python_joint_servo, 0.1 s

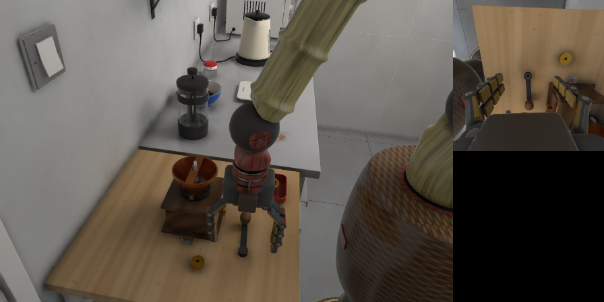R joints -15 8 38 109 0 25 -75, 449 113 45, -1 0 -100, 100 0 -1, 115. Torso joints 258. Camera 465 588 608, 5 -81 -58, -99 -9 4
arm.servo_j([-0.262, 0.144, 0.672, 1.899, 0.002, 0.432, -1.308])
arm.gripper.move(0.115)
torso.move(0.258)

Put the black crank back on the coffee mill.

arm.servo_j([-0.262, 0.165, 0.692, 1.892, -0.001, 0.391, -1.305])
arm.gripper.move(0.076)
